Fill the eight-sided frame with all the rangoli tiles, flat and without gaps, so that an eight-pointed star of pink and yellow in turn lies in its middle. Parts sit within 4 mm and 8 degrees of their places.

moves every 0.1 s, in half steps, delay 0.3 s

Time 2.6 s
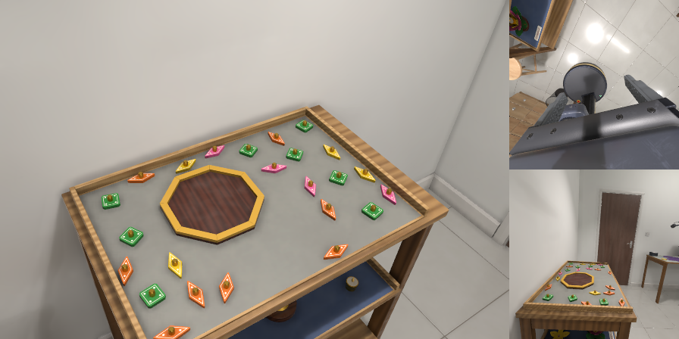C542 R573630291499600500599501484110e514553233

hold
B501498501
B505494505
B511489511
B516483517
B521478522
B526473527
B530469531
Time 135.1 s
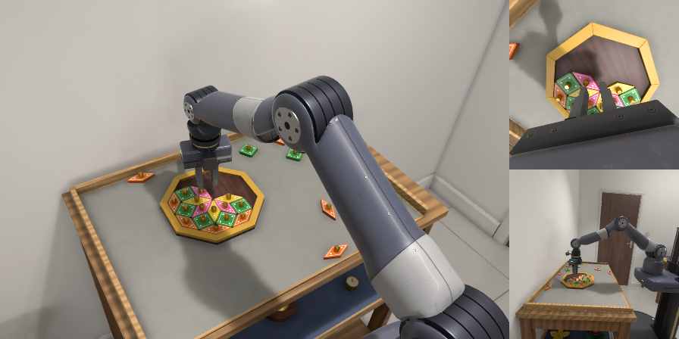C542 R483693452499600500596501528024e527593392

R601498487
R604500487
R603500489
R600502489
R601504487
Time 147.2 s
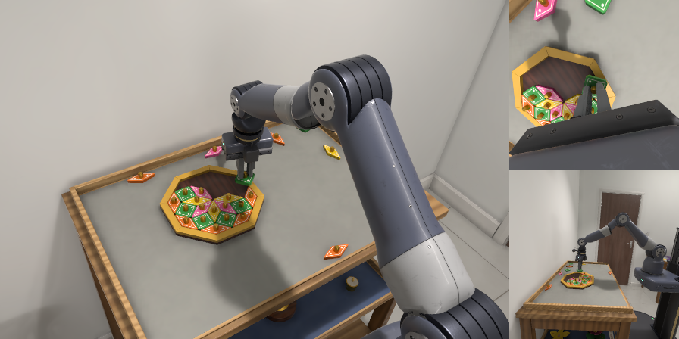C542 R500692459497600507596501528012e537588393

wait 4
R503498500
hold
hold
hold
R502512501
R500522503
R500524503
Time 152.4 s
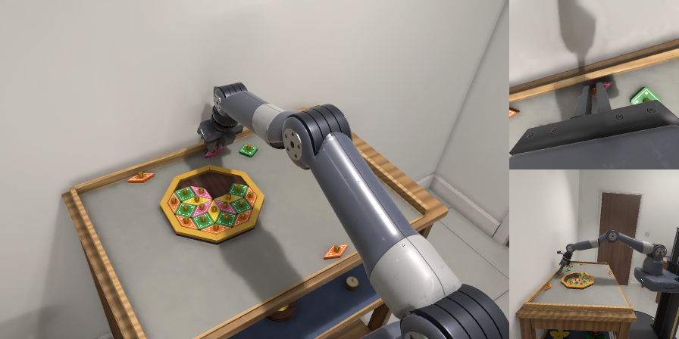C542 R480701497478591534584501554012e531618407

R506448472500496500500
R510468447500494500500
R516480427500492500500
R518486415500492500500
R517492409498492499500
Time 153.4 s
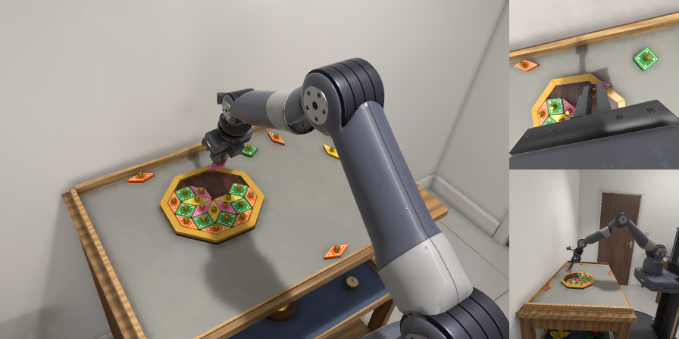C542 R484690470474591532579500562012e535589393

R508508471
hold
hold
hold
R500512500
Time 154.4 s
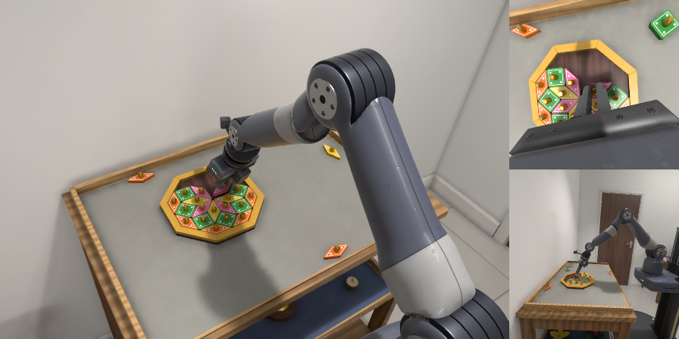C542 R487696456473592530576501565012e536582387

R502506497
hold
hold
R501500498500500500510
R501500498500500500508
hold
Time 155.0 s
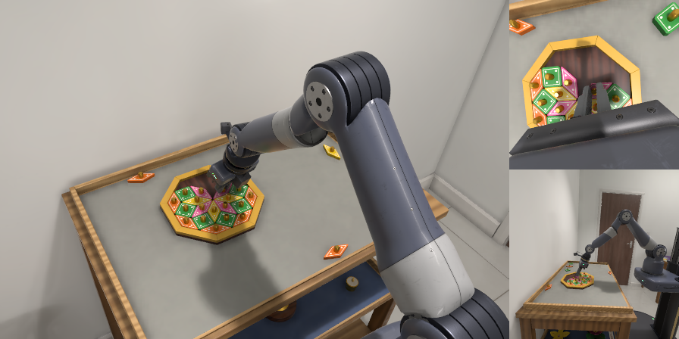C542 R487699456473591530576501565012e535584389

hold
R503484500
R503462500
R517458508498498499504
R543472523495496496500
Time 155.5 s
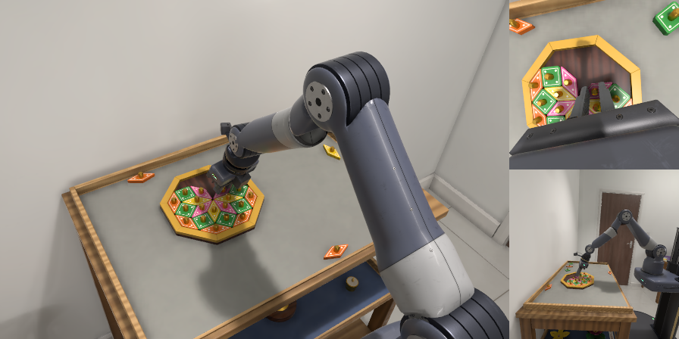C542 R487699456473591530576501565020e535584389

R569488538492494494500
R586494549492494491500
R595496554492494491500
R598498553492492491500
R599498554492492491500
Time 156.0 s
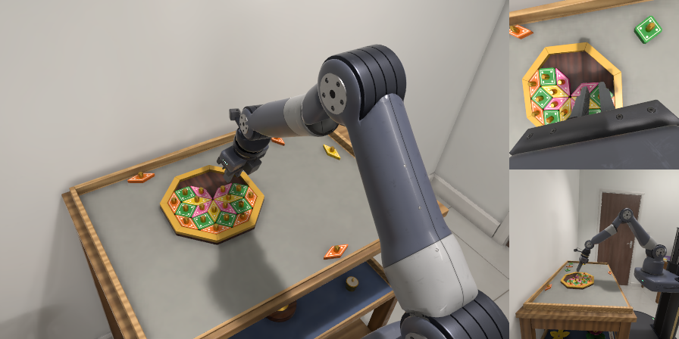C542 R495692460475593527574501567020e541581389

R597502555492492491500
R595502554493494492500
R596504552492494491500
R597504555493492489500
R597508555493492489500
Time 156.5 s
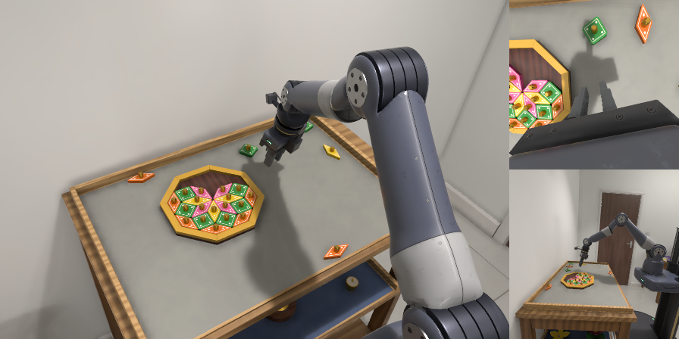C542 R521692475481597517569501573024e552586399

R594508552495494491500
R595510554493494492500
R586512549492494491500
R567512537495494491500
R543508523498496493500
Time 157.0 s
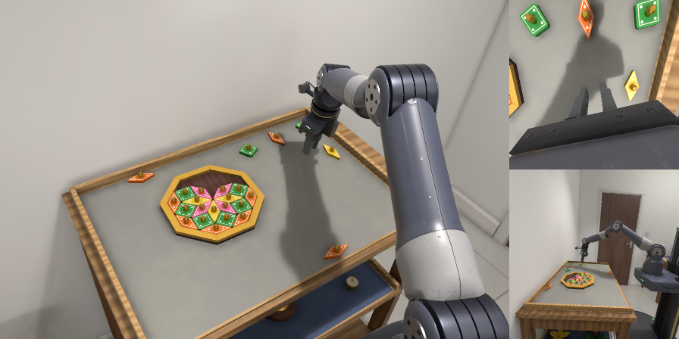C542 R549694492488599509563501577024e566603411

R521502509
hold
hold
hold
hold
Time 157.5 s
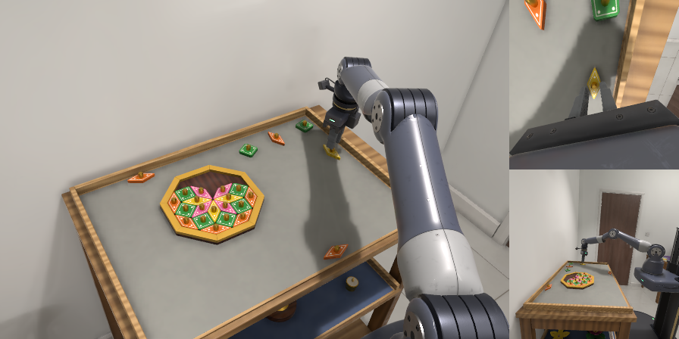C542 R562697499493600504560501580024e570613416

hold
R498498499
hold
R498498499
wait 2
R500516497
R501530498
R501526498
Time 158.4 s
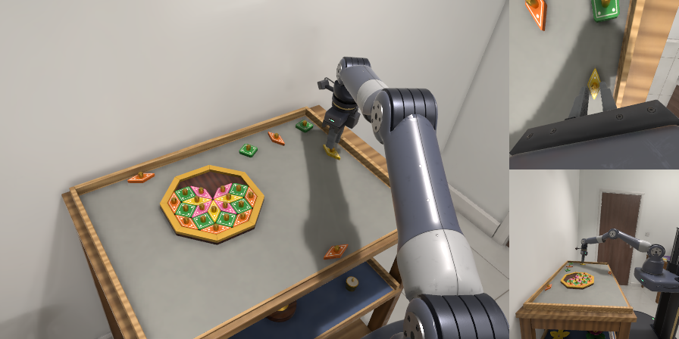C542 R562697499493600504560500580024e569613416

R501510498
hold
hold
R500498497500498500484
hold
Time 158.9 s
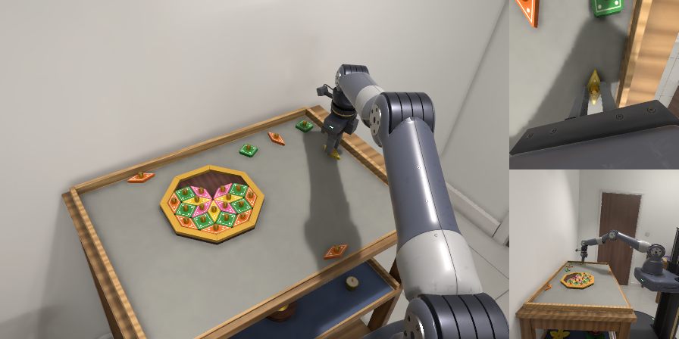C542 R562702499493600504560500580024e569615417

R500498500500500500500
R500498500
R500494497
R500470497
R496446495500500500490
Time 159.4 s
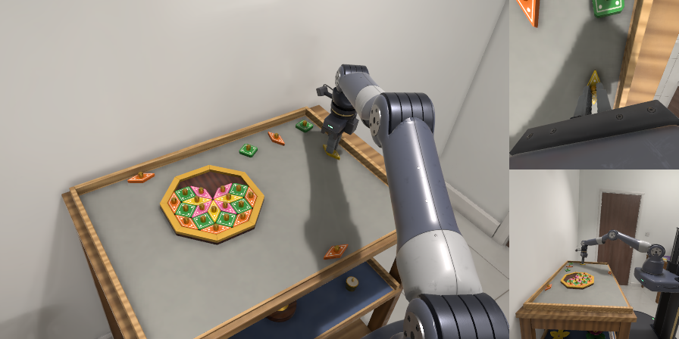C542 R562702499493600504560501580012e569615417

R474452485500506500500
R448474470500510500500
R425484460500512500500
R416486455500514500500
R408490452500514500500
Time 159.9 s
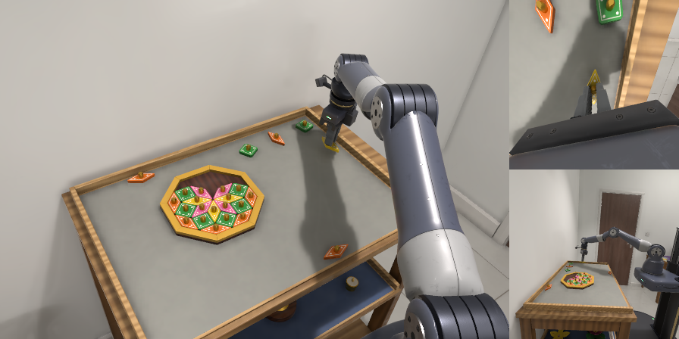C542 R556693496494600504563501578012e566607413

R408492449500514500500
R411492451500514500500
R411494451499514502500
R410496450499514502500
R408496452500514500500
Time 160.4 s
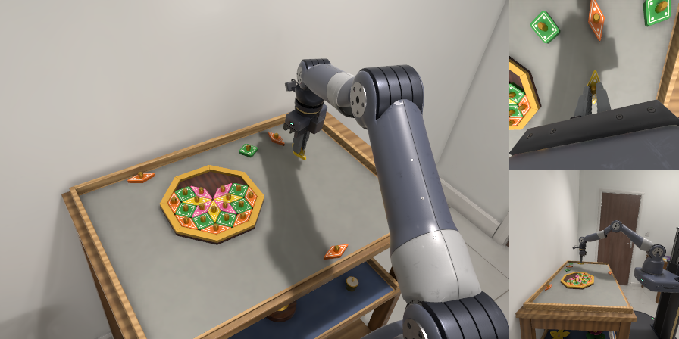C542 R534691485495600505572500570012e556598407

R410498453500514500500
R411500451500514500500
R411502451500514500500
R408502452499514502500
R411506451499514502500
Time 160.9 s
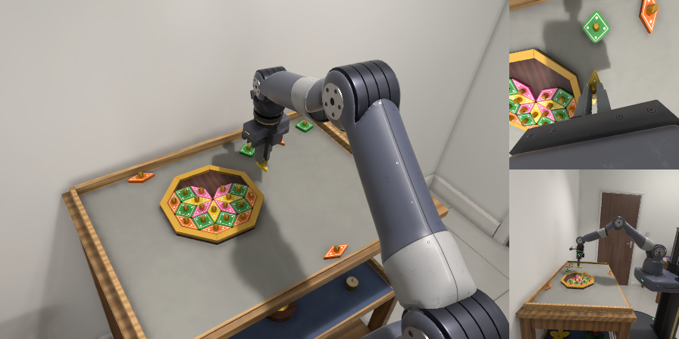C542 R510690472496600505581500559012e544593401

R414506454500514500500
R428508462502512501500
R446508471500510503500
R474504485499506502500
R492500494
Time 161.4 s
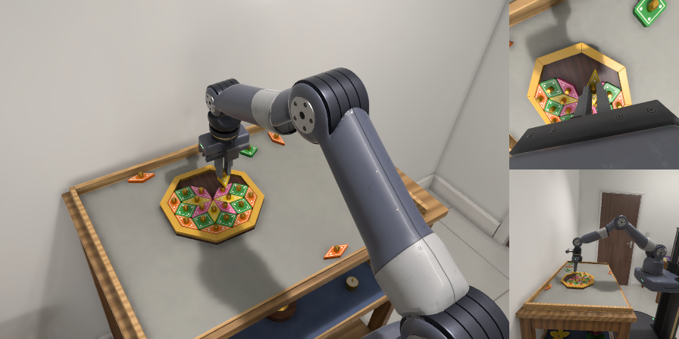C542 R486692459497600506588500548012e531594394

hold
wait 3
R506498499
hold
hold
hold
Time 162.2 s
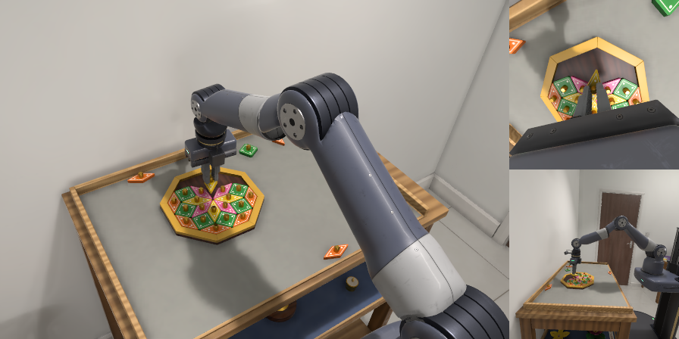C542 R480693457496600505589501545012e527595393

R500504503501494498500
R501508506501486498500
R501512506
R500514503
R501516498
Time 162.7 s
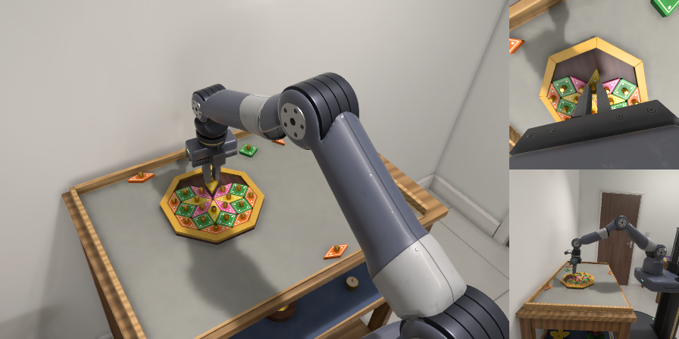C542 R481694457497600506589500546012e527596393

R502516497
R504514495
R503512492
hold
hold
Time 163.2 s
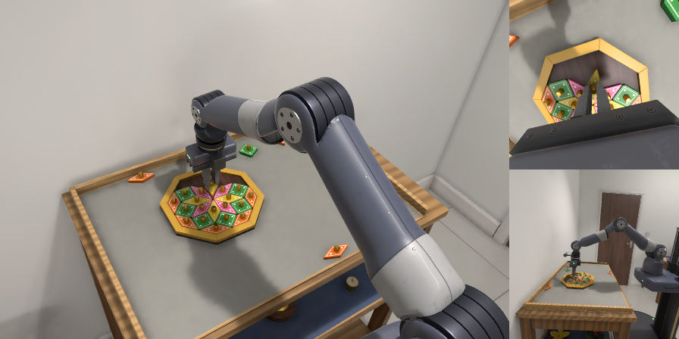C542 R480698457497600506586500550012e526598394

hold
R501500498499498502510
R501500498500498500508
R503498500500500500500
hold
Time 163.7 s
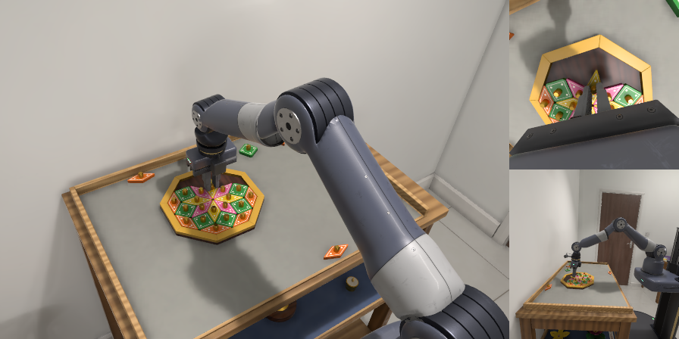C542 R481700457496600505586501551014e526598394

R503486500
R501464498
R510456513503502502505
R523468538506504505500
R538484565509506505500
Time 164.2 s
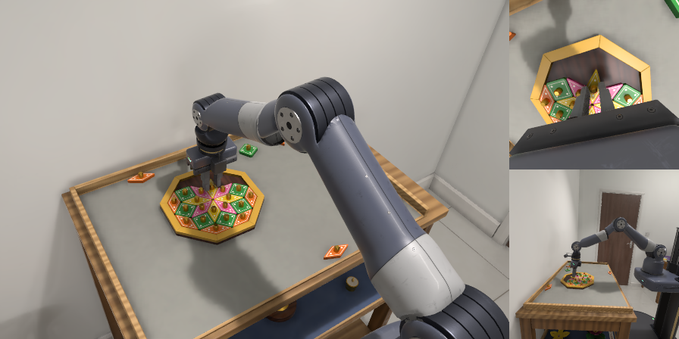C542 R481696457496600505586500551020e527597394

R545494583509506505500
R550498589511506506500
R550500589511506506500
R551504590511506506500
R551512590511506506500
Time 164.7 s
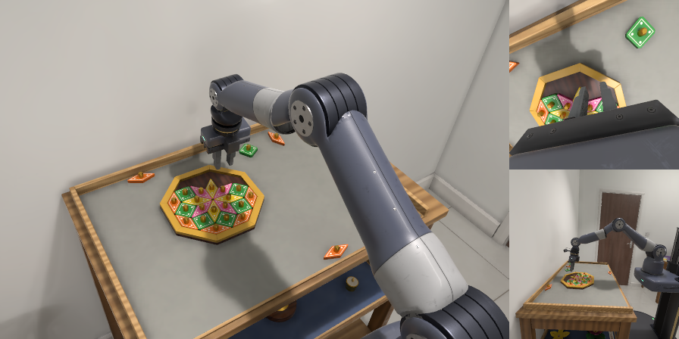C542 R490692474492599513589501547025e533599400

R546514581512506504500
R537514564512506504500
R524510541509504505500
R509504517
hold
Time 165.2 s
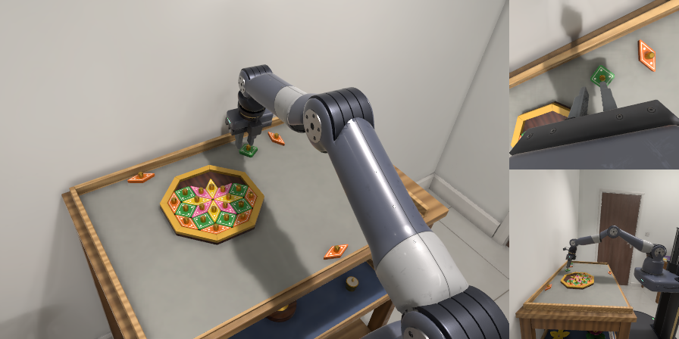C542 R502695497489597523591500542025e540612409

hold
hold
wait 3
R500498497
hold
hold
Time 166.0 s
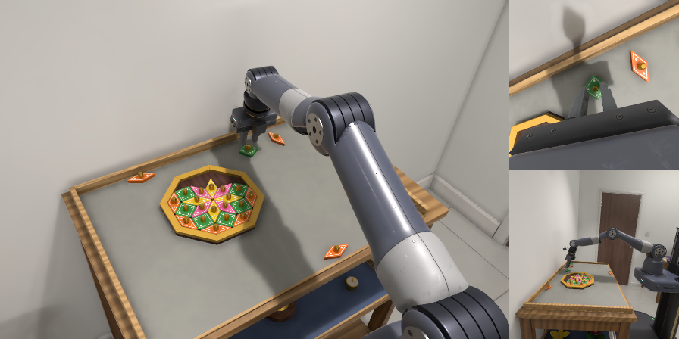C542 R503696499488596525591501541025e541613410

hold
R501516498
R501530498
R501526498
R503508500
R501502498
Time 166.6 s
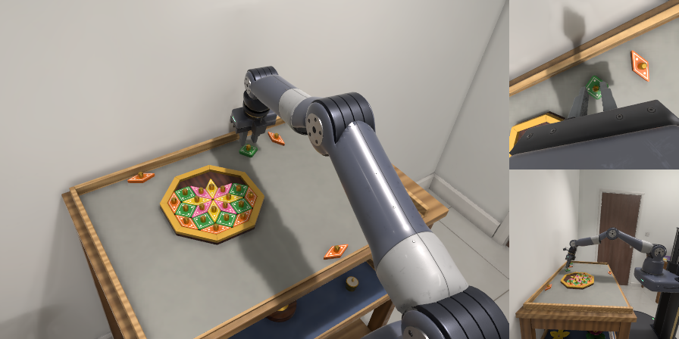C542 R503697499488596525591501541025e541614410

R501500498
hold
R501498498500500500483
hold
hold
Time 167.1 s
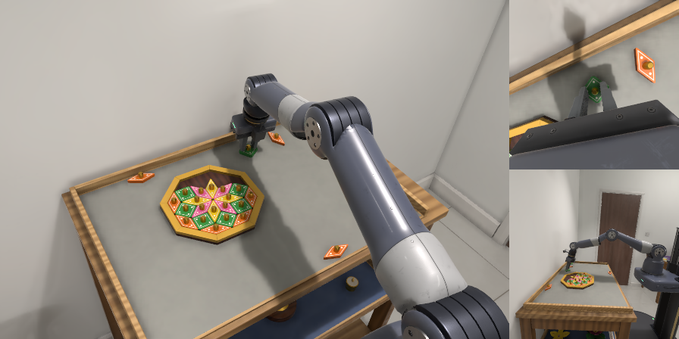C542 R503701499488596525591501541025e540616410

hold
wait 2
R501494498
R501470498
R499446494
R483448477500496500500
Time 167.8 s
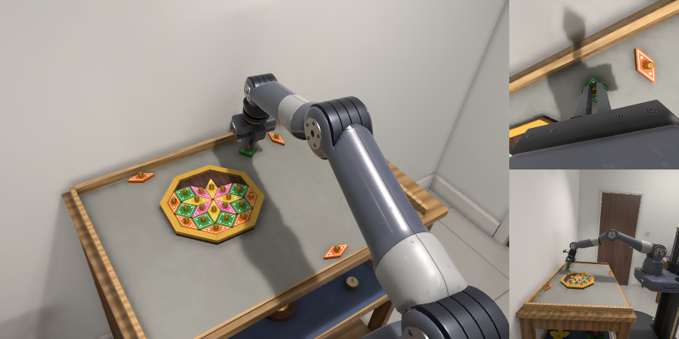C542 R503701499488596525591501541012e540616410

R463468453500492500500
R446480435500490500500
R439484425500488500500
R435492421500488500500
R433496420500488500500
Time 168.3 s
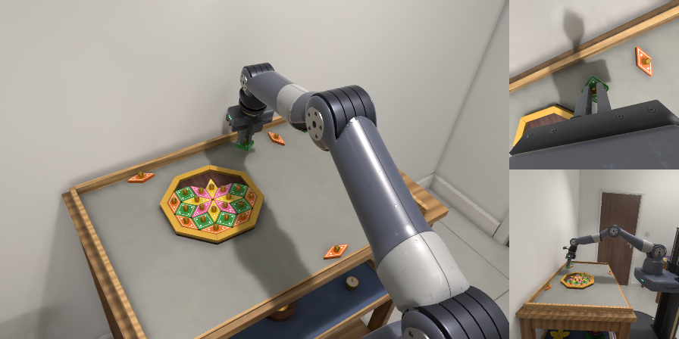C542 R498691492487596525590501544012e538604404

R436502423500488500500
R438506424499488502500
R446510435499488502500
R461512452498490499500
R481508472498494499500
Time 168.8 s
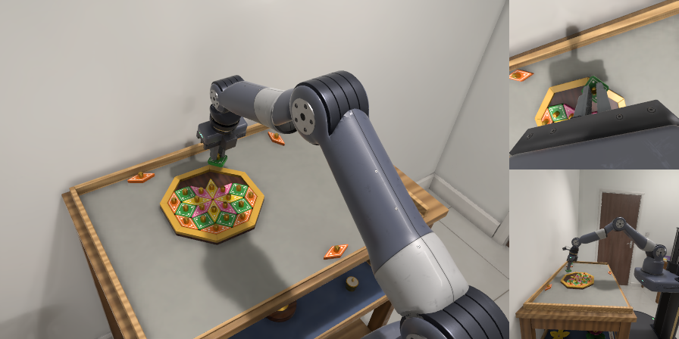C542 R481690473485596524585500553012e531596396

R496500492
hold
hold
hold
hold
